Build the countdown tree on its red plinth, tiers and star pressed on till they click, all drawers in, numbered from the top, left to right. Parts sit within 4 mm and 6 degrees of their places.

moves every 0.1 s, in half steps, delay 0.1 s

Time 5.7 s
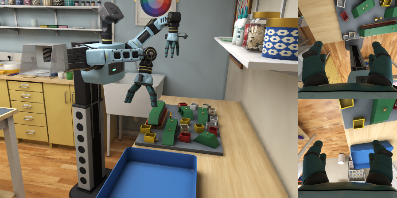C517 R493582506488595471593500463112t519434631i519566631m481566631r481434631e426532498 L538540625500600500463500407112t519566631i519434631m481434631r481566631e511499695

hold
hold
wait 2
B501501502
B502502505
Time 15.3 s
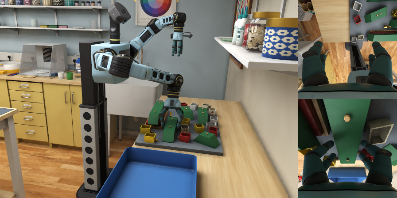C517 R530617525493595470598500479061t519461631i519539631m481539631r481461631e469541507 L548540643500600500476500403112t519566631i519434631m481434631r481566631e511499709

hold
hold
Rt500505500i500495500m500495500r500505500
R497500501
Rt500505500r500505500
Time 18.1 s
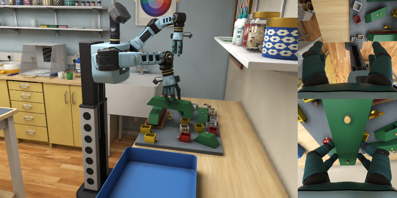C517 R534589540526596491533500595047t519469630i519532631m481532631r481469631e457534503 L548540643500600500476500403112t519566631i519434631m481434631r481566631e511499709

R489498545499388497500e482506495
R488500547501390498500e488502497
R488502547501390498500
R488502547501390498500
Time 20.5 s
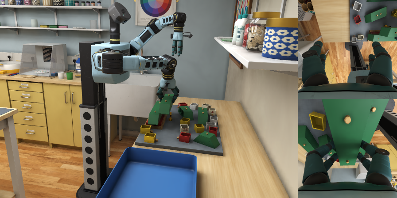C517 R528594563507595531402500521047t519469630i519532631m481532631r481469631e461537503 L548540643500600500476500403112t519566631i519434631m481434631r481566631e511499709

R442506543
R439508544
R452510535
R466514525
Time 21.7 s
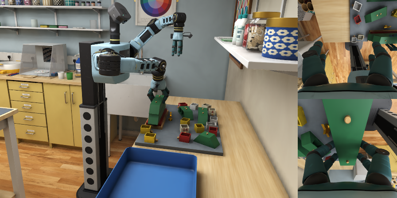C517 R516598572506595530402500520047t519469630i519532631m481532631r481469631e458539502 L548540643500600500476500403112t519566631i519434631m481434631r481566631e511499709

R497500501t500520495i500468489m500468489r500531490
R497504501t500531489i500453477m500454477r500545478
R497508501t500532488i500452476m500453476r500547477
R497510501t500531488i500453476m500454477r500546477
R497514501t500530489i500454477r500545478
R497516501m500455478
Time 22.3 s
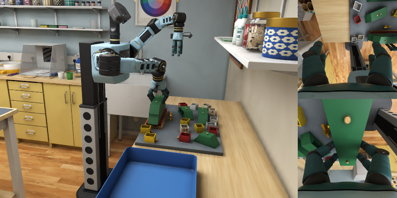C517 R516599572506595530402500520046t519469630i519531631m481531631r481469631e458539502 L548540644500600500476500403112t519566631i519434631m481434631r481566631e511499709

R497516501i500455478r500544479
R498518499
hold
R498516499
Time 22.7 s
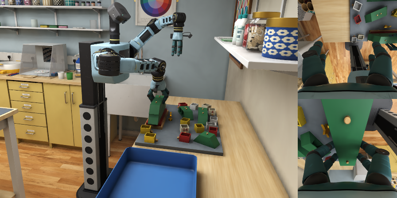C517 R516599572507595530402500520046t518469630i519531631m481531631r481469631e458539502 L548540644500600500476500403112t519566631i519434631m481434631r481566631e511499709

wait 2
R498506499
R497500501
R497496501
R497494501
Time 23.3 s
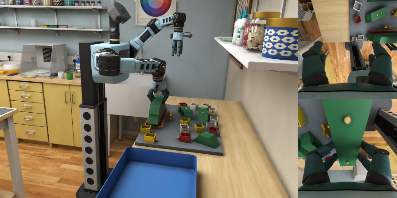C517 R516599572506595530402500520046t518469630i519531631m481531631r481469631e458539502 L548540644500600500476500403112t519566631i519434631m481434631r481566631e511499709

hold
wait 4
R497498501
hold
hold
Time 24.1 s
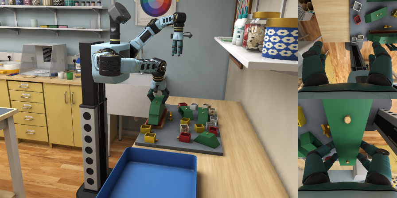C517 R516599572506595530402500520046t519469630i519531631m481531631r481469631e458539502 L548540643500600500476500403112t519566631i519434631m481434631r481566631e511499709

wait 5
Rt500522494i500466488m500466488r500533488
Rt500506499i500490498m500490498r500510498
Rt500499500i500501500m500501500r500499500
Rt500497500i500503500m500503500r500497500
Rt500495500i500505500m500505500r500495500
Rt500494500i500506500m500506500r500493500
R499500502t500494500
Rt500497500i500503500r500497500
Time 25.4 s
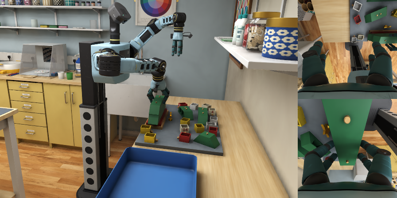C517 R516599572506595530402500520056t519464630i519536631m481536631r481464631e458539502 L548540643500600500476500403112t519566631i519434631m481434631r481566631e511499709

R499498502m500501500
R497486501t500500501
R497470501
R497444501
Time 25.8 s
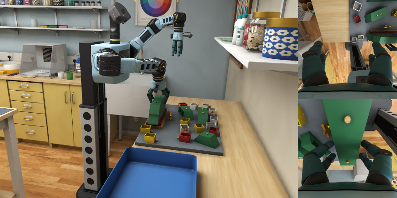C517 R516598572506595529402500520062t519461630i519539631m481539631r481461631e458539502 L548540643500600500476500403112t519566631i519434631m481434631r481566631e511499709

R497420501
R499398502
R499390502
R499404502
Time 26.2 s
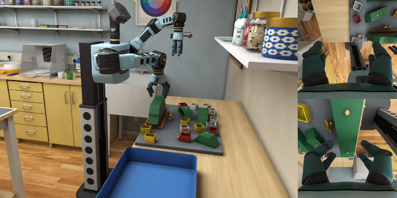C517 R516588572506595529402500520062t519461631i519539631m481539631r481461631e457536502 L548540643500600500476500403112t519566631i519434631m481434631r481566631e511499709

R496426502e504474505
R497456501e504480505
hold
hold
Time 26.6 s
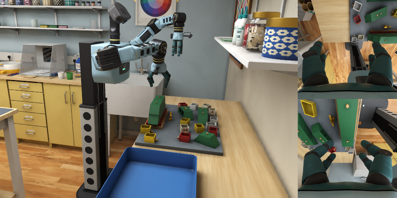C517 R516574572506595529402500520062t519461631i519539631m481539631r481461631e458532503 L548540643500600500476500403112t519566631i519434631m481434631r481566631e511499709

R499498502
hold
hold
B499497505
B496488519
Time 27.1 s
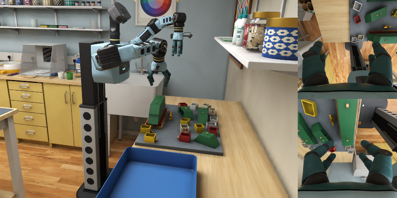C517 R516573572506595529402500520062t519461631i519539631m481539631r481461631e458531503 L548540643500600500476500403112t519566631i519434631m481434631r481566631e511499709

B492475538
B488465554
B487459563
B486457565
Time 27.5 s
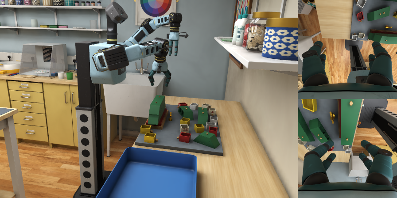C517 R517573572502595530400500509062t519461631i519539631m481539631r481461631e465532498 L540540647500600500487500401112t519566631i519434631m481434631r481566631e498499708

B487460560
B489468549
B493479533
hold
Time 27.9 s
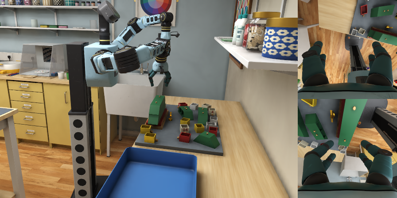C517 R516573571498595530400500493062t519461631i519539631m481539631r481461631e478532491 L527540648500600500503500400112t519566631i519434631m481434631r481566631e476499703

hold
hold
hold
hold
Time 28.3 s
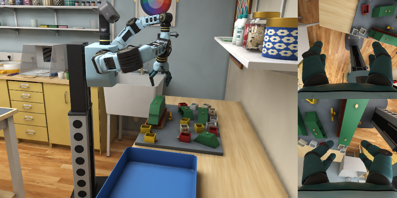C517 R517573572497595530400500491062t519461631i519539631m481539631r481461631e480531490 L527540650500600500505500400112t519566631i519434631m481434631r481566631e473499702

hold
hold
hold
hold
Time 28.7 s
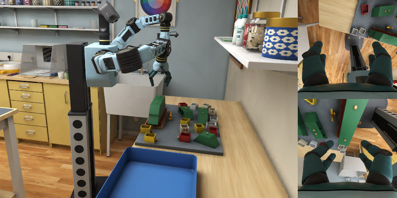C517 R517573571498595530400500491062t519461631i519539631m481539631r481461631e480532490 L527540649500600500504500400112t519566631i519434631m481434631r481566631e473499702

R511506502500502500500
R528514502500504500500
R559528501500508500500
R590540502500512500500
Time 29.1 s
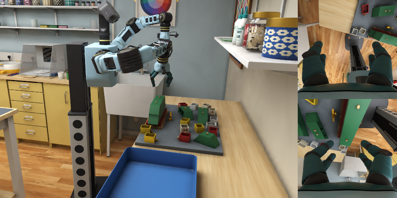C517 R519575572498595530400500493062t519461631i519539631m481539631r481461631e481532490 L527540650500600500504500400112t519566631i519434631m481434631r481566631e473499702

R616552503500516500500
R635562503501518498500e559512549
R644566505499520497500e564512559
R646568504499520497500e567516569
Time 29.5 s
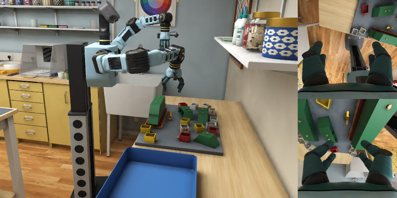C517 R538583573499595531400498501062t519461631i519539631m481539631r481461631e488534496 L527540650500600500504500400112t519566631i519434631m481434631r481566631e473499702

R648568502501520496500e569524577
R648568502501520496500
R645568503499520494500
R635568503499520494500
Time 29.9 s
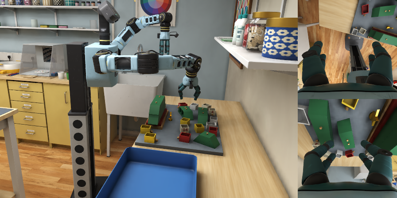C517 R562594573501595531401498511062t519461631i519539631m481539631r481461631e499537507 L527540650500600500504500400112t519566631i519434631m481434631r481566631e473499702

R613566503499518494500
R587562503501514496500
R554550502
R526538501
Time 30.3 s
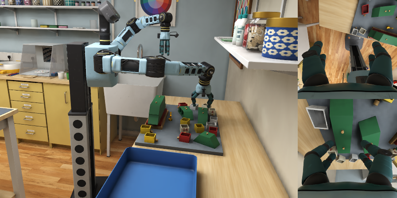C517 R580605574505595531402498519062t519461631i519539631m481539631r481461631e507544523 L527540650500600500504500400112t519566631i519434631m481434631r481566631e472499702

R510522499
R501510498499502497500
R498502499
hold
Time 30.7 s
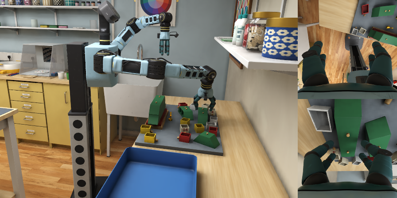C517 R583608574506595531402500521062t519461631i519539631m481539631r481461631e509547527 L527540650500600500504500400112t519566631i519434631m481434631r481566631e472499702

hold
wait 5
R497500501494500501500
R498504503489500502500
R497514505482500502500
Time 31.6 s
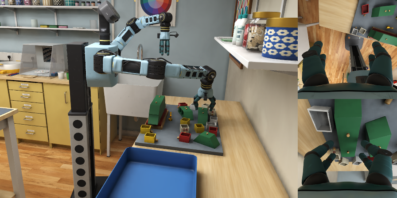C517 R583609574506595530402500521062t519461631i519539631m481539631r481461631e509547527 L527540650500600500504500400112t519566631i519434631m481434631r481566631e472499702

R496522507479500503500
R495532504483500503500
R495536504489500502500
R497532501e502512523
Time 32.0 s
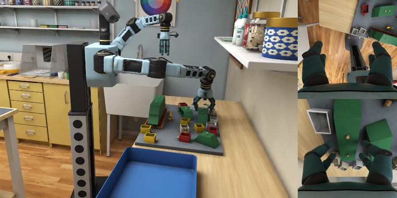C517 R583612574504598521402500521062t519461631i519539631m481539631r481461631e510547533 L527540650500600500504500400112t519566631i519434631m481434631r481566631e472499702

R497524501e502506518
hold
hold
hold
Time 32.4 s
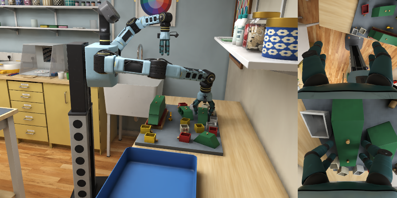C517 R583616575504598518402500521062t519461631i519539631m481539631r481461631e510548535 L527540650500600500504500400112t519566631i519434631m481434631r481566631e472499702

R496500499
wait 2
Rt500505500i500495500m500495500r500505500
hold
Rt500505500i500495500m500495500r500505500
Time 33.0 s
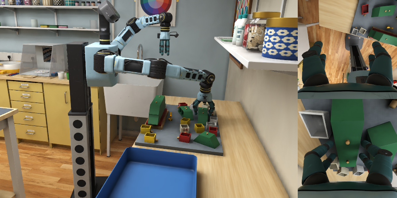C517 R583617575504598518402500521061t519461631i519539631m481538631r481461631e510548535 L527540650500600500504500400112t519566631i519434631m481434631r481566631e472498702

Rt500505500i500495500m500495500r500505500
Rt500501500i500498500m500498500r500502500
Rt500504499i500493499m500493499r500507499
Rt500509498i500486498m500486498r500514498
Rt500514497i500479496m500479496r500520496
R498492499
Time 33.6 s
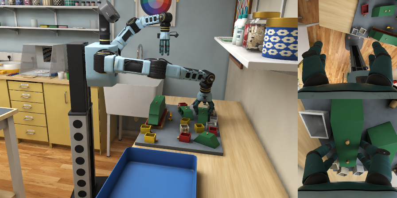C517 R583617575504598518402500521048t519468631i519533631m481533631r481468631e510549535 L527540650500600500504500400112t519566631i519434631m481434631r481566631e472498702

R498484499t500512498
R496468499500502500500
R493448500500504500500
R487434498500514500500
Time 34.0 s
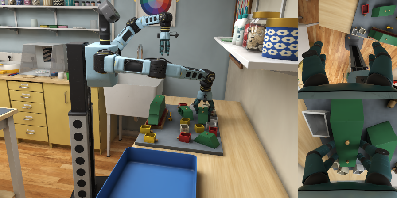C517 R583614575504598518402500521047t519468631i519532631m481532631r481468631e510548535 L527540650500600500504500400112t519566631i519434631m481434631r481566631e472498702

R478426497500530500500
R467426495500554500500
R457432493500576500500e479448438
R445440492500592500500e473446436
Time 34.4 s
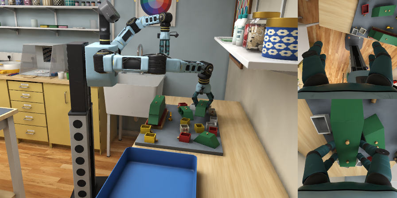C517 R580603574508598517408501539047t519468631i519532631m481532631r481468631e509542528 L527540650500600500504500400112t519566631i519434631m481434631r481566631e472498702

R441446492502602501500e472444445
R435448493502608501500
R436450491502610501500
R436452491502612501500
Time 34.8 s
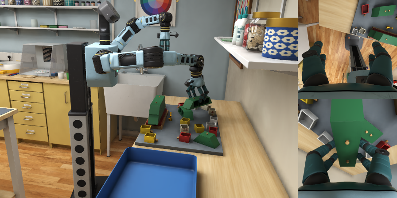C517 R571594573516598510443501582047t519468631i519532631m481532631r481468631e505533518 L527540650500600500504500400112t519566631i519434631m481434631r481566631e472499702

R438452492502612501500e481456485
R438454492502612501500e483456493
R438456492501612503500e486456500
R436462491501612503500e488462504
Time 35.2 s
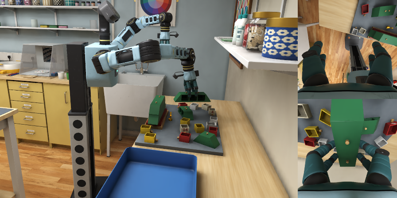C517 R561587571520598500501500600047t519468631i519532631m481532631r481468631e501525514 L527540650500600500504500400112t519566631i519434631m481434631r481566631e473499702

R435464493499610502500e489466505
R435470493499610502500e492468509
R433474492499610502500e491472506
R432478491500612500500e491476503
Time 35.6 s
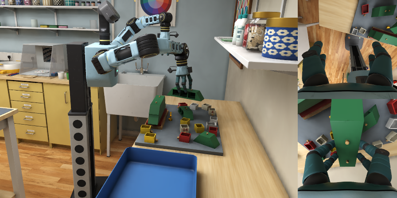C517 R551582570516598489558500581047t519468631i519532631m481532631r481468631e498519514 L527540650500600500504500400112t519566631i519434631m481434631r481566631e473499702

R429482491500612500500e489478502
R429488491500612500500e488480499
R430494489499610502500e489482498
R435500490499602502500e491486496
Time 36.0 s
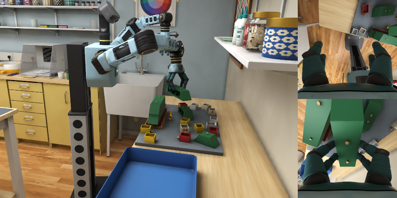C517 R540579568507598482595499533047t519468631i519532631m481532631r481468631e496515514 L527540650500600500504500400112t519566631i519434631m481434631r481566631e473499702

R443506491499588502500
R458510494500566500500
R472514496500542500500
R484512499500522500500
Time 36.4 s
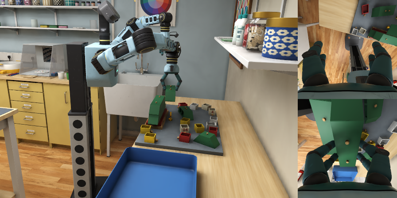C517 R532580567498598481599499486047t519468631i519532631m481532631r481468631e494513512 L527540650500600500504500400112t519566631i519434631m481434631r481566631e473499702

hold
hold
hold
hold
hold
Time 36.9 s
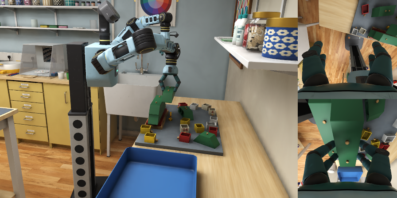C517 R531582567497598481598500480047t519468631i519532631m481532631r481468631e494514512 L527540650500600500504500400112t519566631i519434631m481434631r481566631e473499702

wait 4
R487500501
R476500503
R457502507
R441504509499500502500
R432506512
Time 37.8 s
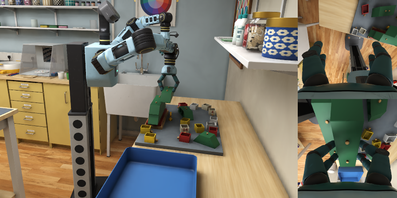C517 R528582567497598481598499480047t519468631i519532631m481532631r481468631e494514511 L527540650500600500504500400112t519566631i519434631m481434631r481566631e473499702

R433508510e492492494
R446510509
R462512506
R481514504
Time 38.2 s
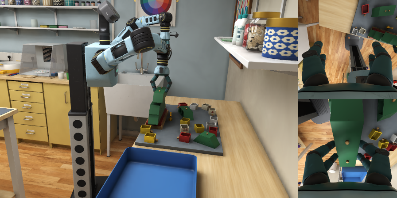C517 R518583569496598480598500480047t519468631i519532631m481532631r481468631e492513510 L527540650500600500504500400112t519566631i519434631m481434631r481566631e473499702

R490512501
R496510499
R497506501
hold
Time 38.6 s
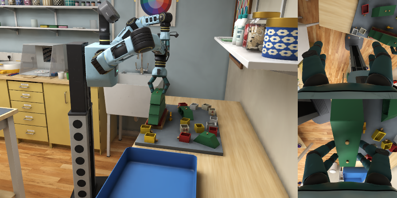C517 R516586569496598480598500480047t519468631i519532631m481532631r481468631e493513510 L527540650500600500504500400112t519566631i519434631m481434631r481566631e473499702

R497500501
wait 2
R498500499t500520495i500468489m500468489r500531490
R498504499t500531489i500454477m500454477r500546478
R498508499i500453476m500453476r500547477
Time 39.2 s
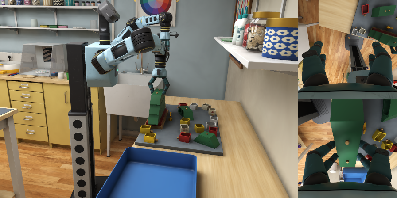C517 R516586569496598481598500480047t519469631i519532631m481532631r481469631e493513510 L527540650500600500504500400112t519566631i519434631m481434631r481566631e473499702

R497510501i500454477r500546477
R497514501m500455477
R497516501i500455478r500545478
R497518501
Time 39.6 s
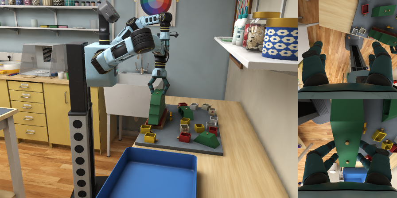C517 R516587569496598481598500480046t519469630i519531631m481531631r481469631e493514510 L527540650500600500504500400112t519566631i519434631m481434631r481566631e473499702

Ri500455479m500455479r500544479
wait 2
R498508499
R498500499
R498496499
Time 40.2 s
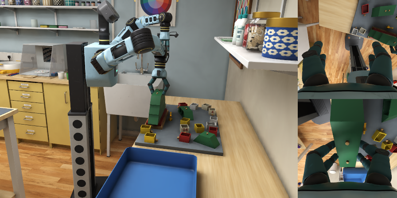C517 R516587569497598481598499480046t519469630i519531631m481531631r481469631e493514510 L527540650500600500504500400112t519566631i519434631m481434631r481566631e473499702

R497496501
R497496501
hold
hold
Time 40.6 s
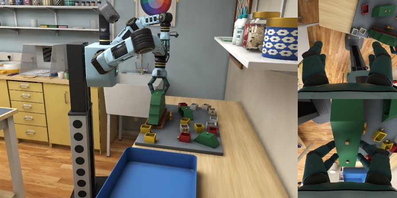C517 R516587569496598481598500480046t519469630i519531631m481531631r481469631e493514510 L527540650500600500504500400112t519566631i519434631m481434631r481566631e473499702

R497496501
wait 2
Rt500515496i500476493m500476493r500524493
Rt499500500i500500499m500501500r500501500
Rt500498500i500502500m500502500r500498500
Rt500496500i500504500m500504500r500496500
Rt500494500i500505500m500505500r500494500
Rt500493500i500506500m500506500r500493500
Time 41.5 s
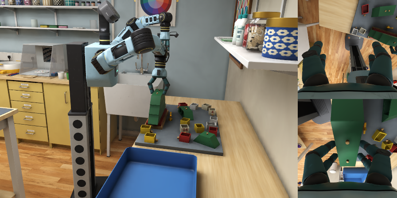C517 R515586569496598481598500480053t518466630i519535631m481535631r481466631e493514510 L527540650500600500504500400112t519566631i519434631m481434631r481566631e473499702

Rt500496500i500504500m500504500r500495500
Rm500502500r500498500
R498496499
R498490499t500500501
R500476500
